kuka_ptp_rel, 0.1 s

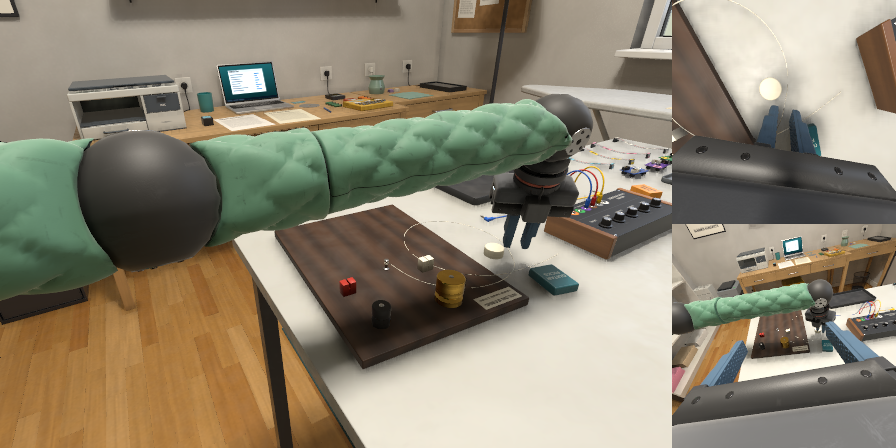R joints 28 44 5 118 -92 72 -22, 739 -355 331, 58 75 -30, 80 -60 5, 110. L joints 77 -13 -68 33 50 -84 -123, 1035 -213 51, 25 6 -97, 24 -97 0, 17. Torso joints 588. Camera 392 -188 381, 80 39 -46, 43 -90 -3

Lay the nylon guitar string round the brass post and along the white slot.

L: PTP_REL {A1 -0.09, A2 -0.13, A3 -0.01, A4 -0.24, A5 -0.05, A6 0.17, A7 -0.18}
L: GRIP(14.4)
